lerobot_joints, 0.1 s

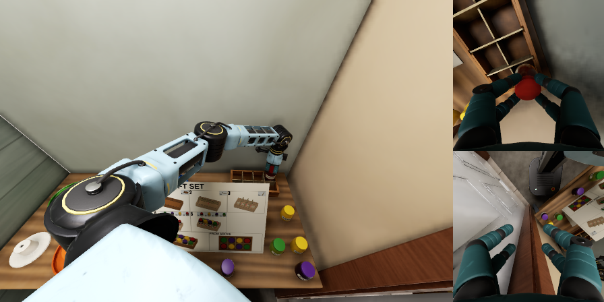R joints 19 132 25 131 -30 92 134, 261 -229 497, 0 0 -100, 0 100 0, 45, tips 19 -31 131, 19 30 131, -19 30 131, -19 -30 131. L joints 75 19 -95 46 -95 68 44, 619 181 112, 9 -2 -100, 96 27 8, 18, tips 19 16 130, 19 -18 130, -19 -21 130, -19 18 130. Torso joints 842. Base. Head 40 45. Camera 114 52 706, 54 45 -71, 64 -77 0
{"right_j1.pos": 18.7, "right_j2.pos": 132.4, "right_j3.pos": 25.1, "right_j4.pos": 130.5, "right_j5.pos": -29.8, "right_j6.pos": 91.8, "right_j7.pos": 134.2, "right_grip.pos": 41, "right_thumb_x.pos": 18.6, "right_thumb_y.pos": -31.0, "right_thumb_z.pos": 130.9, "right_index_x.pos": 18.6, "right_index_y.pos": 30.4, "right_index_z.pos": 131.3, "right_middle_x.pos": -18.6, "right_middle_y.pos": 30.4, "right_middle_z.pos": 131.3, "right_ring_x.pos": -18.6, "right_ring_y.pos": -30.4, "right_ring_z.pos": 131.3, "left_j1.pos": 75.2, "left_j2.pos": 19.0, "left_j3.pos": -94.9, "left_j4.pos": 46.1, "left_j5.pos": -95.1, "left_j6.pos": 68.2, "left_j7.pos": 44.4, "left_grip.pos": 16, "left_thumb_x.pos": 18.5, "left_thumb_y.pos": 16.1, "left_thumb_z.pos": 130.1, "left_index_x.pos": 18.6, "left_index_y.pos": -18.2, "left_index_z.pos": 130.2, "left_middle_x.pos": -18.6, "left_middle_y.pos": -20.7, "left_middle_z.pos": 130.3, "left_ring_x.pos": -18.6, "left_ring_y.pos": 18.4, "left_ring_z.pos": 130.4, "t1.pos": 842.0, "forward.pos": 0.0, "left.pos": 0.0, "turn_left.pos": 0.0, "pan.pos": 40.0, "tilt.pos": 45.0}

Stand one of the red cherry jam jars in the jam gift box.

{"right_j1.pos": 18.7, "right_j2.pos": 132.3, "right_j3.pos": 25.0, "right_j4.pos": 130.6, "right_j5.pos": -29.8, "right_j6.pos": 91.8, "right_j7.pos": 134.2, "right_grip.pos": 40, "right_thumb_x.pos": 18.6, "right_thumb_y.pos": -30.6, "right_thumb_z.pos": 131.0, "right_index_x.pos": 18.6, "right_index_y.pos": 30.8, "right_index_z.pos": 131.3, "right_middle_x.pos": -18.6, "right_middle_y.pos": 30.8, "right_middle_z.pos": 131.3, "right_ring_x.pos": -18.6, "right_ring_y.pos": -30.8, "right_ring_z.pos": 131.3, "left_j1.pos": 73.2, "left_j2.pos": 17.0, "left_j3.pos": -95.0, "left_j4.pos": 42.3, "left_j5.pos": -95.3, "left_j6.pos": 66.1, "left_j7.pos": 42.9, "left_grip.pos": 3, "left_thumb_x.pos": 18.0, "left_thumb_y.pos": 7.7, "left_thumb_z.pos": 127.4, "left_index_x.pos": 18.6, "left_index_y.pos": -2.0, "left_index_z.pos": 124.0, "left_middle_x.pos": -17.6, "left_middle_y.pos": -3.7, "left_middle_z.pos": 124.3, "left_ring_x.pos": -18.6, "left_ring_y.pos": 0.5, "left_ring_z.pos": 123.4, "t1.pos": 842.0, "forward.pos": 0.2, "left.pos": 0.0, "turn_left.pos": 0.0, "pan.pos": 39.9, "tilt.pos": 45.0}
